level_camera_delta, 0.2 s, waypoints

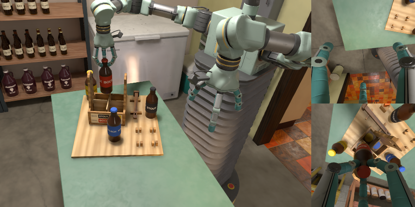R -188 567 1030, 1 100 0, 24 0 -97, 22, tips 0 -17 145, 16 10 146, -18 11 146. L 212 449 579, 0 100 1, -71 0 70, 142, tips 0 82 147, 71 -41 147, -71 -41 147. Base. Camera 860, 5 61 79, 100 -8 0

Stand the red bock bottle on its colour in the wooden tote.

R484503439500518501485t500527484i468481475m534482474 L501500500500500500500 B500500500
